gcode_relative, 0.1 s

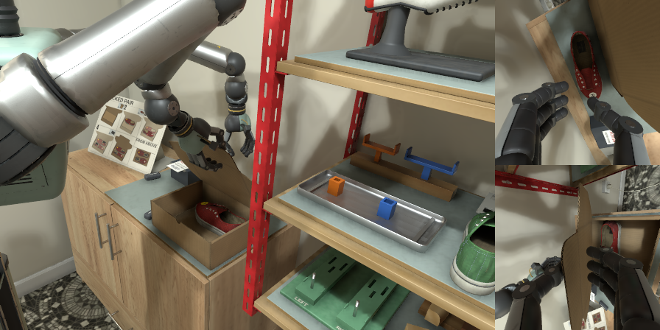R 476 95 348, 65 29 -70, -63 -30 -71, 28, tips 0 -24 145, 23 22 146, 0 22 146, -23 22 146. L 636 332 236, 9 0 -100, -100 4 -9, 28, tips 0 24 145, 23 -22 146, 0 -22 146, -23 -22 147. Base. Camera 199 -739 755, 36 82 -44, 92 -38 6

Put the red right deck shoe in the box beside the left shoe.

T1 G91 G1 X0.2 Y-0.5 Z0.0 A0.0 B0.0 C0.0 S26.5
T1 M100 (thumb) 0.0 0.9 -0.2
T2 G91 G1 X6.1 Y-11.5 Z-17.7 A0.1 B-0.6 C5.4 S27.7
